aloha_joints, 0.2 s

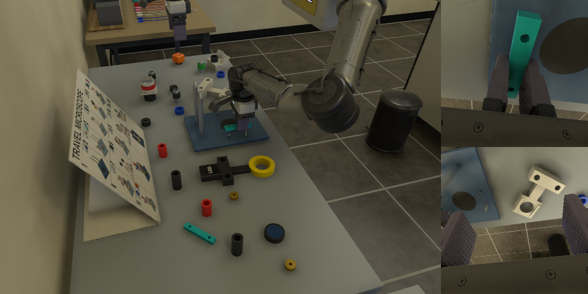R joints 80 29 -80 106 83 -97 76, 489 -84 296, 0 0 -100, 0 -100 0, 94. L joints 49 48 -88 122 51 -81 76, 344 185 65, 0 0 -100, -1 -100 0, 15. Torso joints 389. Base. Camera 645 1016 694, -21 -74 -64, -96 27 -1
[0.852, 0.832, -1.532, 2.133, 0.894, -1.420, 1.333, 0.16, 1.396, 0.506, -1.398, 1.847, 1.446, -1.697, 1.320, 1.00, 0.389, 0.000, 0.000, 0.000]

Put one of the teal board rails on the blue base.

[0.850, 0.833, -1.532, 2.130, 0.891, -1.416, 1.332, 0.00, 1.396, 0.507, -1.397, 1.847, 1.446, -1.696, 1.320, 1.00, 0.389, 0.000, 0.000, 0.000]
